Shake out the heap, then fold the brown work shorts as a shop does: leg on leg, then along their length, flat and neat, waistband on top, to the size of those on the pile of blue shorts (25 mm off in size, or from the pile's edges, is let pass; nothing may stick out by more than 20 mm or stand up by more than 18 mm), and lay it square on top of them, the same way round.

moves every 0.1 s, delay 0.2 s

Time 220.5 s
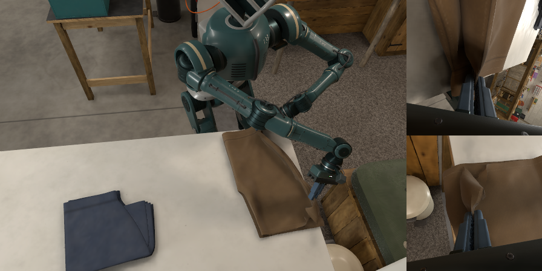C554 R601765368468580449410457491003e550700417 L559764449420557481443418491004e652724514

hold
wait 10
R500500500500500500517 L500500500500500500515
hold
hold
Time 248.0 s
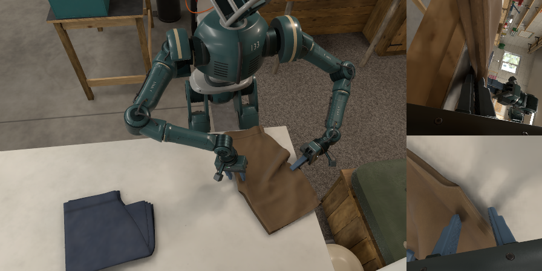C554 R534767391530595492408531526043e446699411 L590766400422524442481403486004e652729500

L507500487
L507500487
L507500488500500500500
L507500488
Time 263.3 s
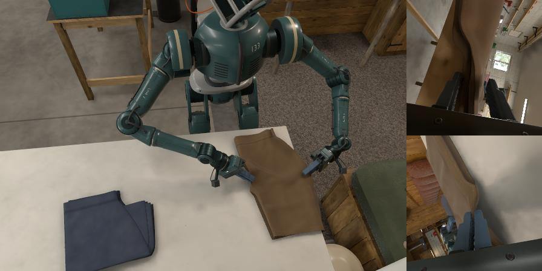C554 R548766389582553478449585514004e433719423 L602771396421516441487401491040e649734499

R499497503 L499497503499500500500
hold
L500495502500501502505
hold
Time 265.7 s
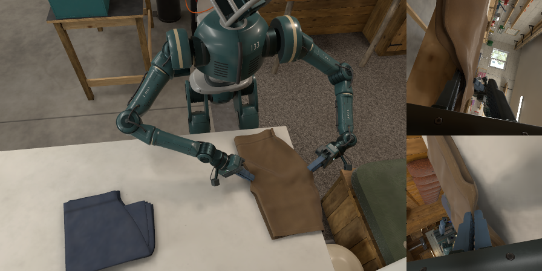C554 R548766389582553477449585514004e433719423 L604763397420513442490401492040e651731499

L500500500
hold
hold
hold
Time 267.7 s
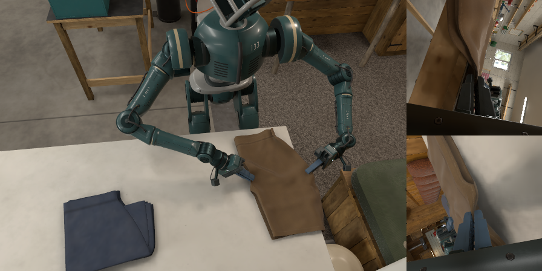C554 R548765389582553477449585514004e433719423 L604767397420517442487401490004e651732499

hold
hold
hold
R499495500499500497500 L500495500
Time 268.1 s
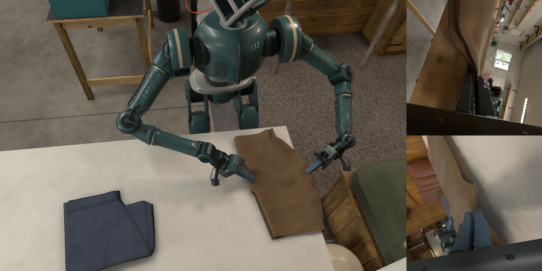C554 R548765389582553477449585514004e433719423 L604767397420517442486401490004e651732499

R497490500498500493500 L500489500500499499500
R497489500498500492500 L500487500
R497489499498500492500 L500488501501500499500
R497488499498500492500 L501488500
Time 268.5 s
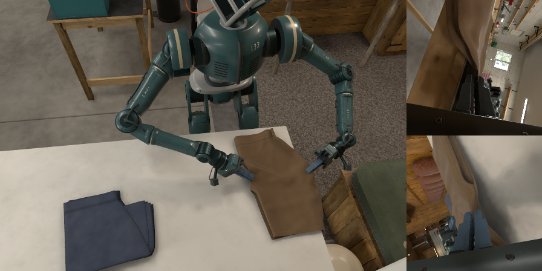C554 R548763389584548477453587513004e432719425 L604764397421517441486401490004e652730500

R497488500498500492500 L501487500
R497489499498500492500 L500487500
R497489499498500493500 L501488500
R497493499499501496500 L501493500500500499500
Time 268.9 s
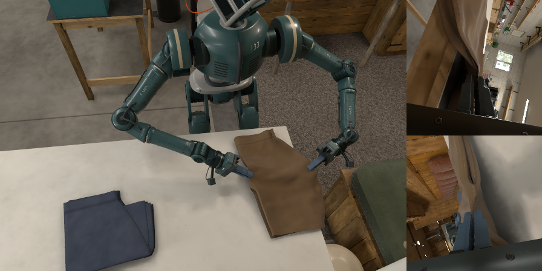C554 R546758389589538475464593510004e429718426 L604759397421519442485402489004e654727500

hold
hold
R500500500
hold
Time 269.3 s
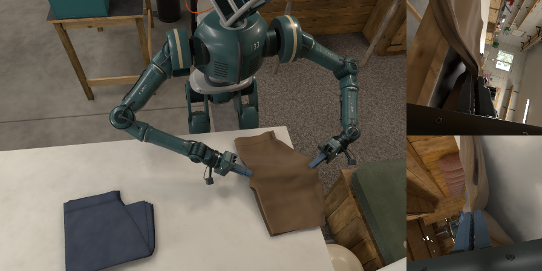C554 R545755389591531474470595509004e427717427 L604755397421519442484402489004e655725501

hold
hold
hold
R499490500500500499500 L500490500
R499481500499499498500 L500480500
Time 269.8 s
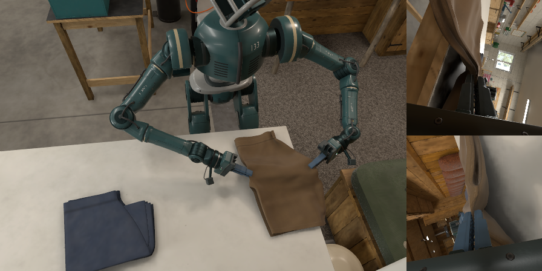C554 R546756389591531474470595509004e427717427 L604756397421519442484402489004e655725501

R499477501 L500477500501499500500
R499477500500500499500e495492501 L500478500
R498477500500500498500e495490500 L500477500
R498477500e495488499 L499477500
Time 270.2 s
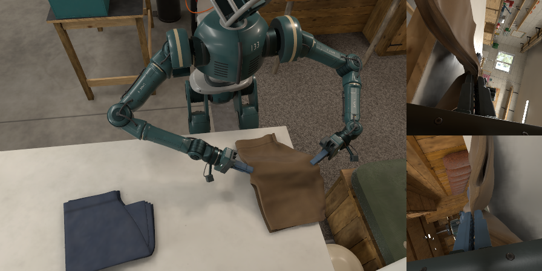C554 R545746389592529475472596508004e426713427 L604746397421520441484402488004e657720502

R498477500499500498500e495488500 L499477499
R498477500 L499477500
R498477500500500498500 L499477500
R497477500 L499478500
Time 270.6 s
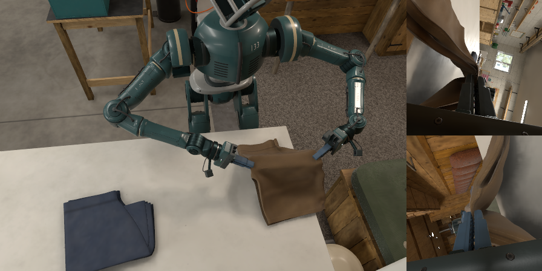C554 R545738389593527474474596507004e424709426 L603738397421519441485402488004e659716502

R497477500 L498477499
R496477500e496479499 L497476500
R496476500499499499500e495475499 L497476500500499500500
R495476499e495481501 L496477500
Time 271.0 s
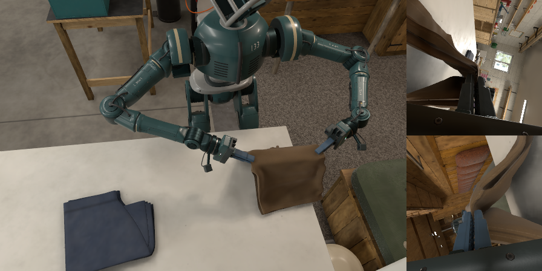C554 R543726388593526474475597507004e422701426 L602726397421520441485402488004e660710502

R494477499500499500500e495486503 L495477499
R493476499e495488504 L495476499
R493476500e495493505 L494477500500499500500
R493477500e493495506 L494477500
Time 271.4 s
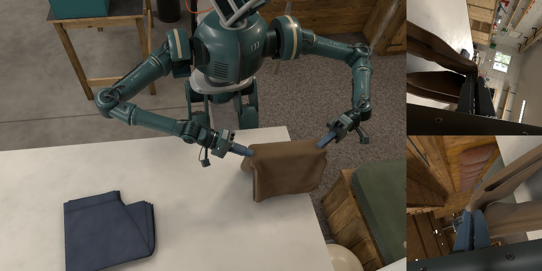C554 R541716388594526476475597506004e420694427 L600716396422519441485402488004e661707501

R492479499 L493479500
R491479498500499500500 L492480499
R490481499 L492481499500499500500
R490483499500499499500 L491482499
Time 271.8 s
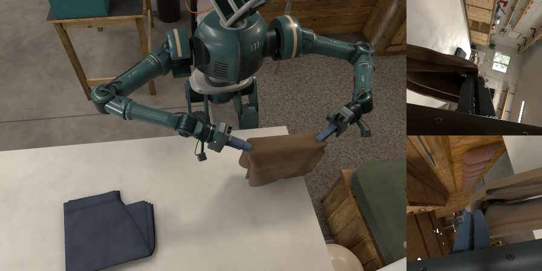C554 R538707387594526476475597506004e418692429 L597707396422519440485402488004e662705501

R488482498 L489482499500499500500
R486483497 L487483499
R485483498500499500500 L486483498500499500500
R484483498 L485484498
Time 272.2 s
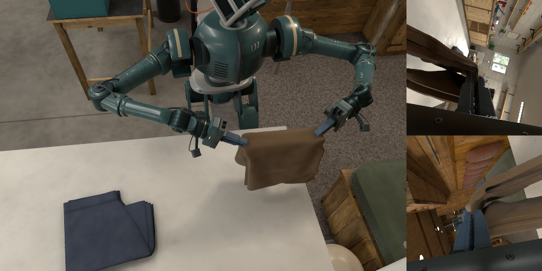C554 R534699387594525477475597506004e415692432 L592699396423519440485402488004e662703498

R483485497 L484485498500499500500
R482486496 L483486498
R481486497500499499500 L481486498499499500500
R482488497 L482488498
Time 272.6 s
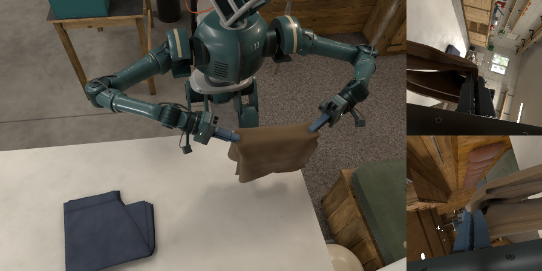C554 R526693386594526478475597506004e412692436 L585692395423519439486402487004e661701493

R489492498499499500500 L489493499500499500500
R496497499
L501500500
hold
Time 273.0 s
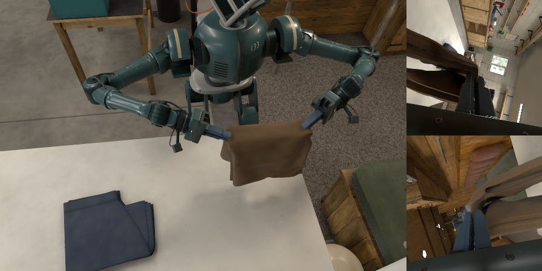C554 R520688384594526479475597505004e410691439 L579688395424519438486402488004e661700488

hold
hold
hold
hold
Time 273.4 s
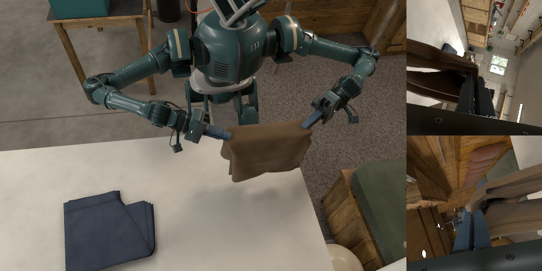C554 R521689384594526479475597505004e410691439 L579688394424519438486402488004e661700488

hold
hold
hold
hold
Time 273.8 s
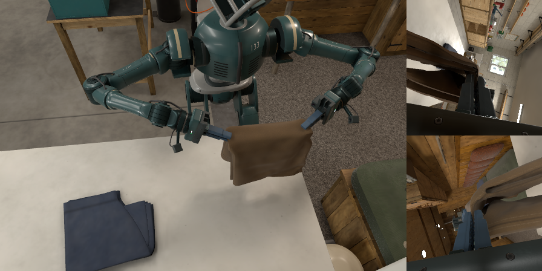C554 R521689384594526479475597505004e410691439 L579688394424519438486402488004e661700488

hold
hold
hold
hold
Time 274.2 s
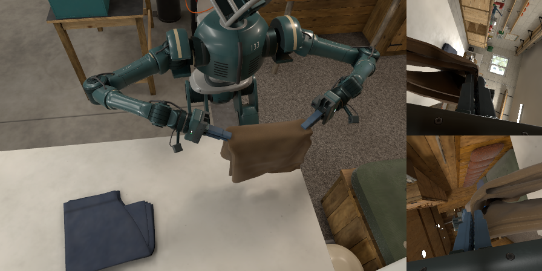C554 R521689384594526479475597505004e410691439 L579688394424519438486402488004e661700488

hold
hold
hold
hold
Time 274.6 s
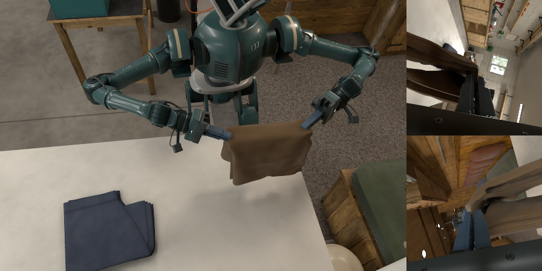C554 R521689384594526479475597505004e410691439 L579688394424519438486402488004e661700488

hold
hold
hold
hold
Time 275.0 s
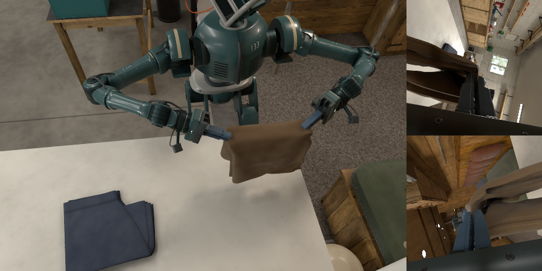C554 R521689384594526479475597505004e410691439 L579688394424519438486402488004e661700488

hold
hold
hold
hold
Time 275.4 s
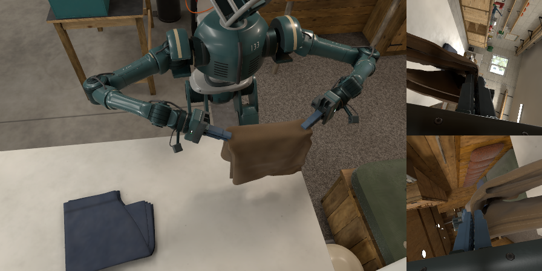C554 R521689384594526479475597505004e410691439 L579688394424519438486402488004e661700488

hold
hold
hold
hold
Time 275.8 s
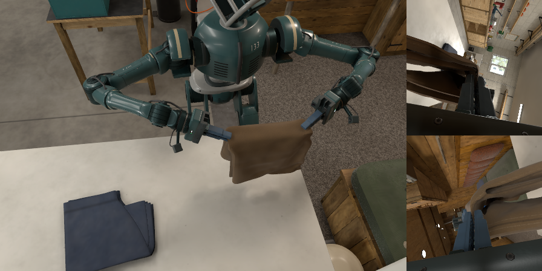C554 R521689384594526479475597505004e410691439 L579688394424519438486402488004e661700488

hold
hold
hold
hold
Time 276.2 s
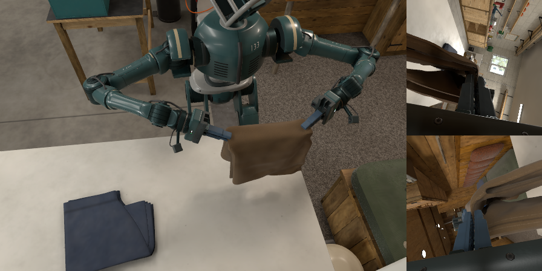C554 R521689384594526479475597505004e410691439 L579688394424519438486402488004e661700488

hold
hold
hold
hold
B500498500
